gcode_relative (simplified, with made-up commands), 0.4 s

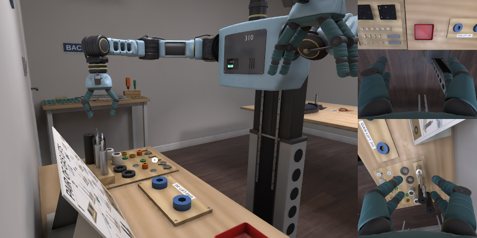R 574 -200 266, -1 2 -100, 97 -25 -1, 55, tips 19 -35 131, 19 36 131, -19 36 131, -19 -36 131. L 321 370 413, 0 0 -100, 0 -100 0, 112, tips 19 66 131, 19 -66 131, -19 -66 131, -19 66 131. Base. Camera 758 632 416, -50 -84 -21, -86 51 0

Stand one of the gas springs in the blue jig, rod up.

T1 G91 G1 X-0.3 Y-1.3 Z-1.2 A0.0 B0.0 C-0.5 S54.6
T2 G91 G1 X-0.1 Y0.1 Z0.0
